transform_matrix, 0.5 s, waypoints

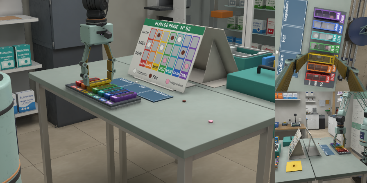R 670 355 66, 0 0 -100, -100 0 0, 110. Base. Camera -242 -1112 546, 58 76 -30, 79 -61 -1
matrix: 0.004 -1.000 -0.003 0.670 -1.000 -0.004 -0.004 0.355 0.004 0.003 -1.000 0.066; gripper: 0.110
base: 0.000 0.000 0.000

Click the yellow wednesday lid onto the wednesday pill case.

matrix: 0.005 -1.000 -0.002 0.670 -1.000 -0.005 0.002 0.355 -0.002 0.002 -1.000 0.062; gripper: 0.100
base: 0.000 -0.001 0.000
